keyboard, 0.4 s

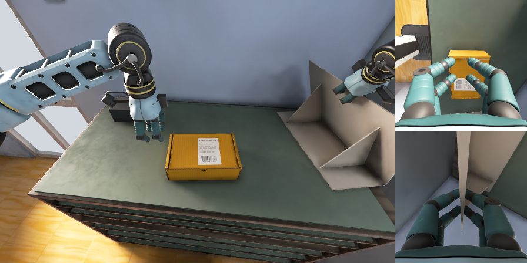R 487 277 445, 37 76 53, -87 49 -8, 0, tips 18 -6 131, 19 8 131, -19 8 131, -19 -6 131. L -120 315 307, 0 100 4, -3 -4 100, 21, tips 18 19 131, 19 -18 131, -19 -18 131, -19 18 131. Base. Head 0 45. Camera 1328, 0 71 70, 100 0 0

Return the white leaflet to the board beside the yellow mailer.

R> d10 r5 j1 thumb 0 2 -2 index 0 -3 -3 middle 0 -2 -2 ring 0 4 -2 L> x1
